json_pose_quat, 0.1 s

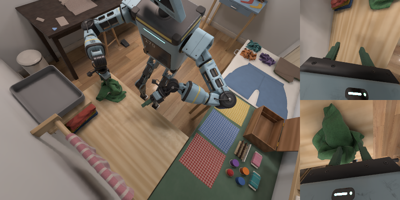R 464 -152 848, 1 1 -100, -1 -100 -1, 50. L 435 213 942, 67 -32 -67, -71 -2 -70, 60. Base. Camera 775 399 1709, -44 -21 -87, -64 75 14
{"right": {"position": [0.464, -0.152, 0.848], "rotation": [0.004, -1.000, 0.005, -0.003], "gripper": 0.050}, "left": {"position": [0.435, 0.213, 0.942], "rotation": [0.160, -0.608, 0.682, -0.373], "gripper": 0.060}, "base": [0.000, 0.000, 0.000]}

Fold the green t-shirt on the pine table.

{"right": {"position": [0.467, -0.147, 0.863], "rotation": [0.004, -1.000, 0.027, -0.007], "gripper": 0.045}}
